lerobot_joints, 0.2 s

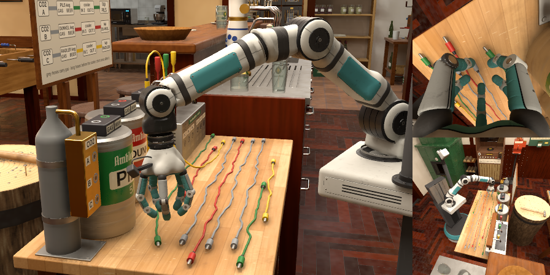R joints -58 44 69 6 69 110, 386 566 87, -11 2 -99, 58 -81 -8, 48, tips 0 -33 146, 31 -10 146, 18 26 146, -19 26 146, -31 -10 146. Torso joints 513. Base. Camera -281 1355 547, 56 -79 -27, -82 -58 0
{"j1.pos": -57.7, "j2.pos": 44.3, "j3.pos": 69.4, "j4.pos": 6.3, "j5.pos": 68.8, "j6.pos": 109.6, "grip.pos": 31, "thumb_x.pos": 0.0, "thumb_y.pos": -32.5, "thumb_z.pos": 146.4, "index_x.pos": 30.9, "index_y.pos": -9.8, "index_z.pos": 146.3, "middle_x.pos": 18.5, "middle_y.pos": 25.9, "middle_z.pos": 146.0, "ring_x.pos": -18.6, "ring_y.pos": 26.4, "ring_z.pos": 146.3, "little_x.pos": -30.5, "little_y.pos": -10.0, "little_z.pos": 146.1, "t1.pos": 512.6, "forward.pos": 0.0, "left.pos": 0.0, "turn_left.pos": 0.0}

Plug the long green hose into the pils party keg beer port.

{"j1.pos": -56.8, "j2.pos": 44.5, "j3.pos": 69.1, "j4.pos": 6.4, "j5.pos": 66.0, "j6.pos": 102.7, "grip.pos": 31, "thumb_x.pos": 0.0, "thumb_y.pos": -32.5, "thumb_z.pos": 146.5, "index_x.pos": 31.3, "index_y.pos": -9.8, "index_z.pos": 146.4, "middle_x.pos": 18.6, "middle_y.pos": 26.2, "middle_z.pos": 146.2, "ring_x.pos": -18.8, "ring_y.pos": 26.7, "ring_z.pos": 146.4, "little_x.pos": -31.0, "little_y.pos": -10.1, "little_z.pos": 146.2, "t1.pos": 512.6, "forward.pos": 0.0, "left.pos": -0.1, "turn_left.pos": 0.0}
